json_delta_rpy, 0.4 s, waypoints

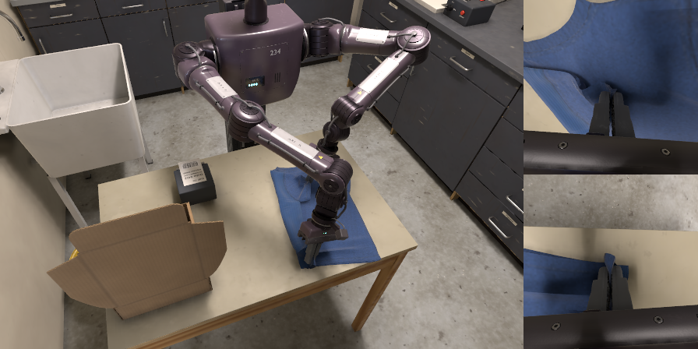R 655 -46 829, 31 -34 -89, 5 -92 38, 3. L 374 87 835, 0 -33 -94, 64 72 -25, 3. Base. Camera 1087 -356 1759, -63 23 -74, 34 94 0

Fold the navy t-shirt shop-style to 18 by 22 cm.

{"right": {"position": {"x": -0.1, "y": -2.2, "z": 0.0}, "grip": 0.05}, "left": {"position": {"x": 0.3, "y": -1.9, "z": 0.3}, "rotation": {"roll": 0.0, "pitch": 0.0, "yaw": -0.1}, "grip": 0.01}}
